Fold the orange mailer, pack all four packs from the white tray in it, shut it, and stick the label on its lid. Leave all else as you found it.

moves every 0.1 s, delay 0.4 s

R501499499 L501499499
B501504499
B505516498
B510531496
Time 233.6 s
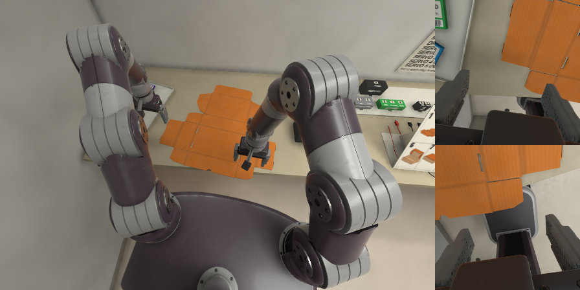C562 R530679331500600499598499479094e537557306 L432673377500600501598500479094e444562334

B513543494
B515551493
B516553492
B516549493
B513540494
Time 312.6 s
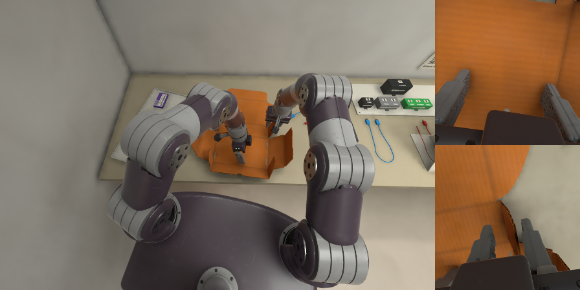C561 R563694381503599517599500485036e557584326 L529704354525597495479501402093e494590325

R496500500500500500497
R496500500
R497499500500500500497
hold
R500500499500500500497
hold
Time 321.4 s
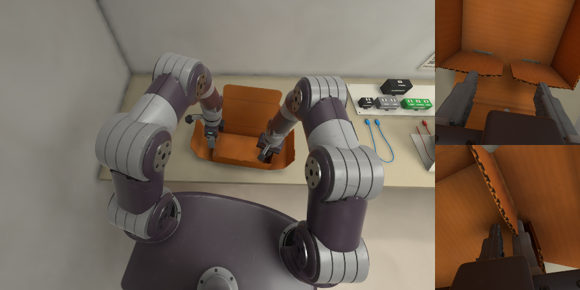C561 R552704350501600506593501462016e551580322 L494687363500600500485500401073e480572327

R504466503502493503500
R505465503502491503500
R508462504503489505500
R511459504503487507500
R509470503502490506500
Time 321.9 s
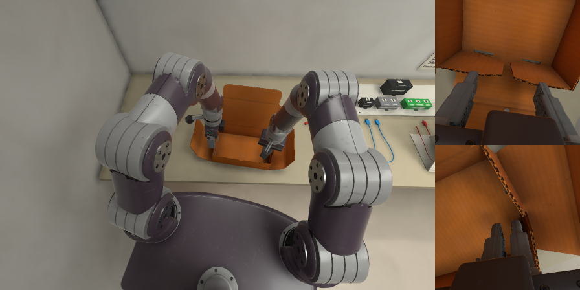C561 R553694350500600507594502466012e552572318 L494687363500600500485500401073e481572327

R504487502501495503500
hold
hold
R516489498501500503540
R533480496502500507540 L499505497
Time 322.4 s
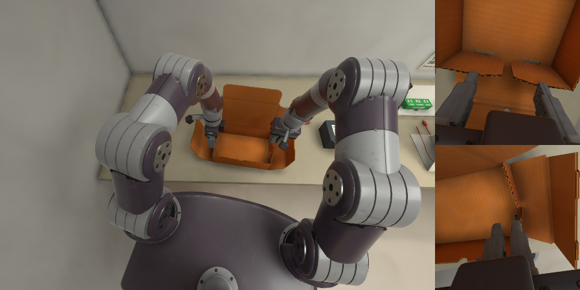C561 R557676352489599511598513485012e558559309 L494687363500600500485500401073e480572327

R543485494502500509540
R544497493502499508512
R544508492501499507500
R542515492500499507500
R534522493500500506500
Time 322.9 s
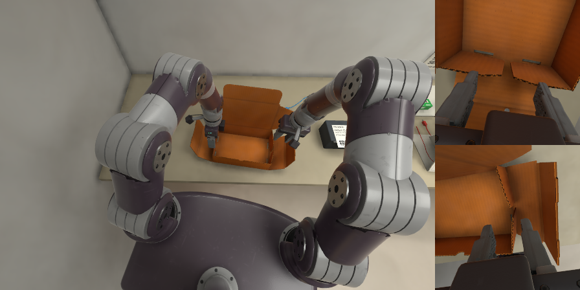C561 R564671351483598512597519486050e564557305 L494687363501600500485500401073e481572327

R524528495501500505500
R514533497501500503500
R503535499501500503500
R486525503504499508500
R471512507507498514500
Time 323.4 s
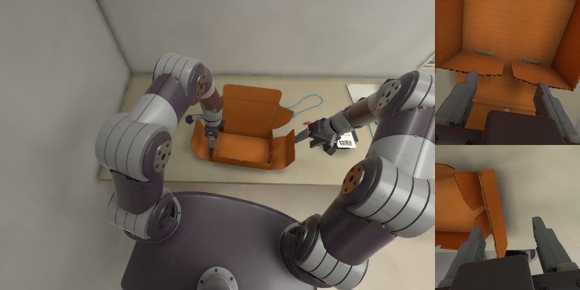C561 R585676348468594514594533488062e582565305 L494687363500600500485500401073e480572327

R464505508508498517500
R463503508508498517500
R464503508507498515500
R465502507506498513500
R470500504
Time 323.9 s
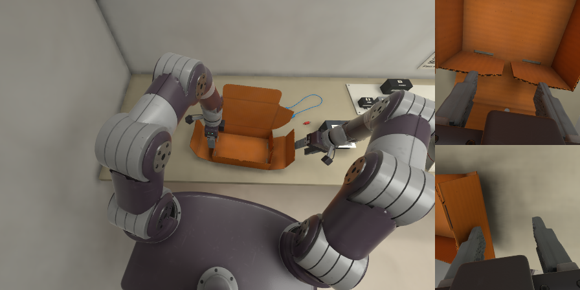C561 R583690348455587518588547492062e589580308 L494687363500600500485500401074e480572327

R474500501501499502500
R476501499
R476502498499500498500
R476501498
R478501498499500498500
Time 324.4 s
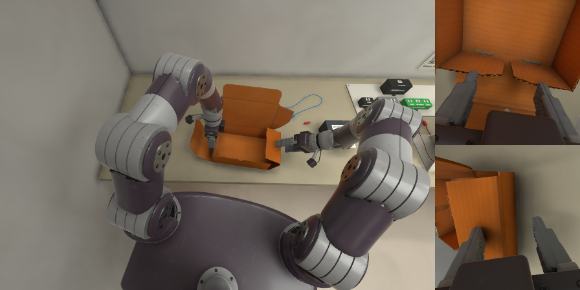C561 R566691352435571525574567501063e587588311 L494687363500600500485500401073e480572327

R486500498
hold
hold
R499500500
hold
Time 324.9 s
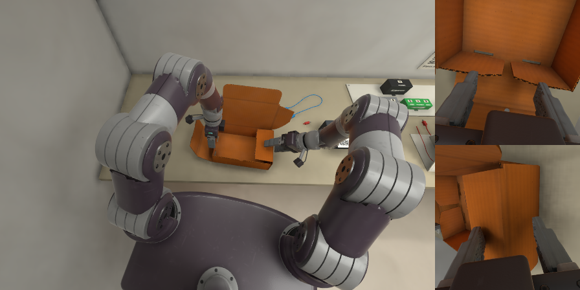C561 R554691352436573525575566500063e580585313 L494687363500600500485500401073e480572327

Re498502497 Le501504502
hold
hold
hold
hold
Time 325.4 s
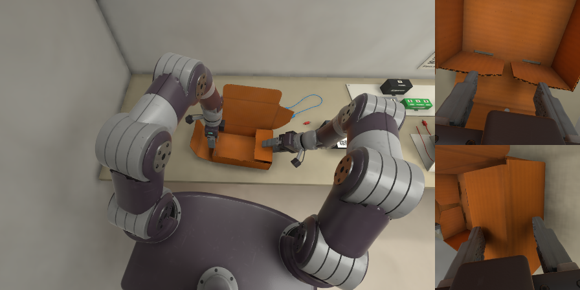C561 R553691352436573524575566500063e579585313 L494687363500600500485500401073e480572327

hold
R499500500
R499500500500500499500
R498501502499501492500
R497503505499503483500
R496505506498504478500 L498505497
R496505506498505476500
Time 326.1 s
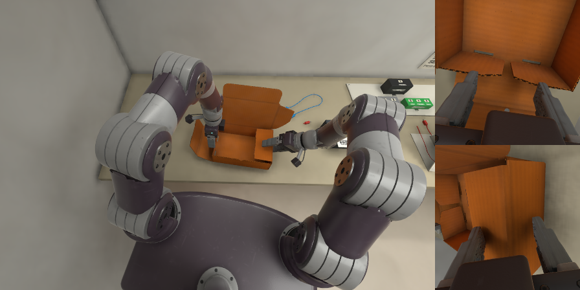C561 R553691352436573524575566500063e578585312 L494687363500600500485500401073e480572327

R499505506501506476500
R503507505504507476500
R506508504505507476500
R506508503505506476500
R507509502508505481500
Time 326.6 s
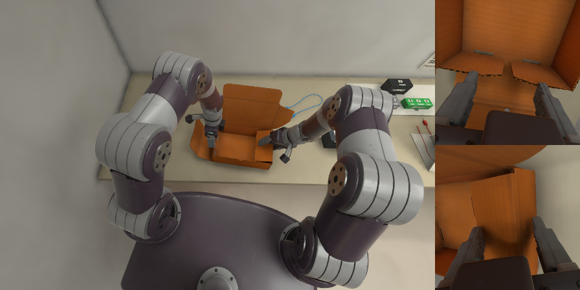C561 R552693355465590526592538493063e567578312 L494687363500600500485500401073e480572327

R509512502511504487500e488521482
R510512501513503491500e495509497 Le500506498
R509514505516503492500
R502511506515501496500
R499504502507500499500
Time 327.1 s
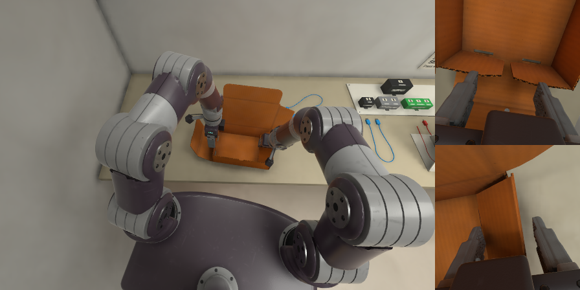C561 R556697357504593537599502485063e553581303 L494687363500600500485500401073e481572327

hold
hold
R501502498500500499460
R501502498500500500460
R501502498500501500460
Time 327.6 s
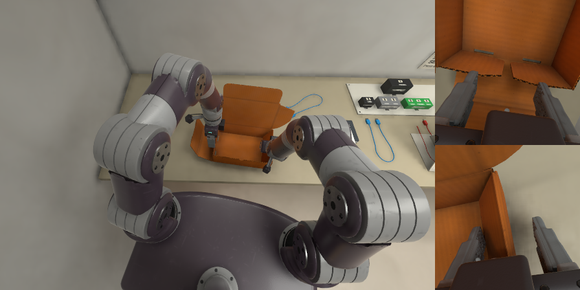C561 R558701358513585552598496482063e551587303 L494687363500600500485500401073e480572327

R502502499500501499468
R502502499500501499500
hold
hold
hold
R501504500500501497497
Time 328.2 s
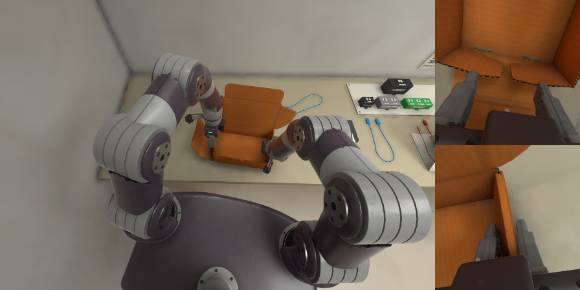C561 R558701358512585551598496482020e551587302 L494686363500600500485500401073e480572327

R501506501
R501508502
R500510502
hold
hold
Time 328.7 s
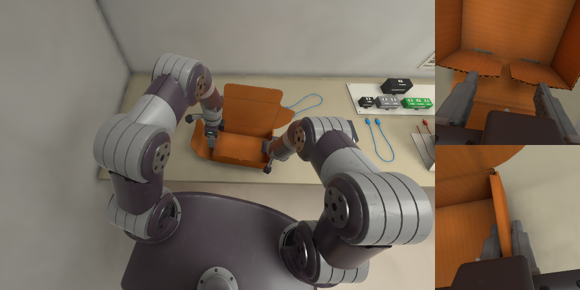C561 R558701358512585552598497482015e551587302 L494687363500600500485500401073e480572327

R500509501500501499508
hold
hold
R500507502501501499508
hold
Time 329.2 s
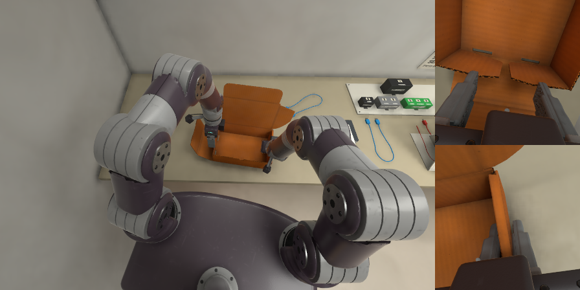C561 R558701359513585551598496482016e551588304 L494687363500600500485500401073e480572327

hold
R500505502501501498490
R500503502
R501503502502501498493
R501503501502501498493 L499505498
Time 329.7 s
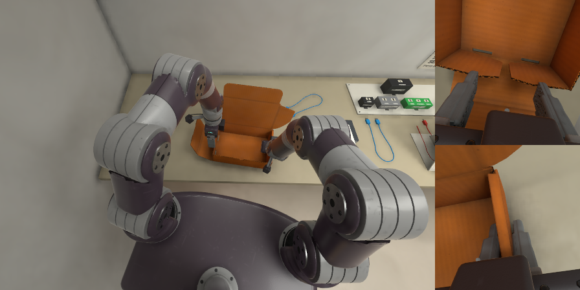C561 R558702359512585551598496482017e551588304 L494687363500600500485500401073e480572327

R501503501502501498493
hold
hold
R501504501501501498509
R501506501
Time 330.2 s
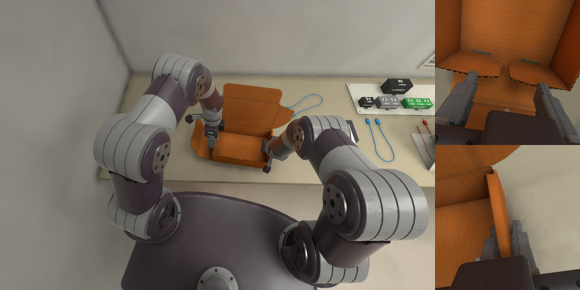C561 R558702359512586550598497482014e551588303 L494686363500600500485500401073e480572327

R501507501
R500509501501501498500
hold
R500508501501501499509
hold
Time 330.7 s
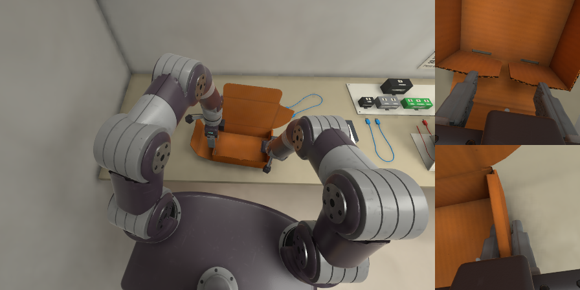C561 R558702359512585551598497482015e551588304 L494687363500600500485500401073e480572327

hold
hold
R501508501
R501509501
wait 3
R500508501 L501494501500501500488
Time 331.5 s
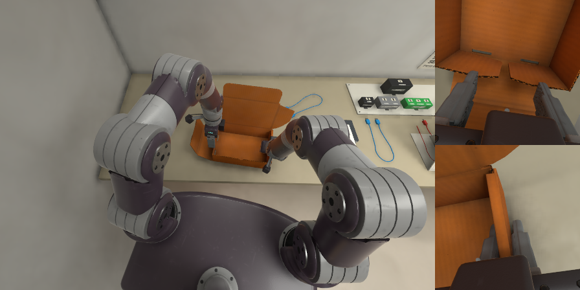C561 R558702359512585550598496482015e551588304 L494687363500600500485500401073e480572327

R500507501 L503483503500500500500
R501506501 L504471505500491500500
R501505501 L502465503499481500500
L502462501499475500500
L500464500499473500500
L492477501498472498500
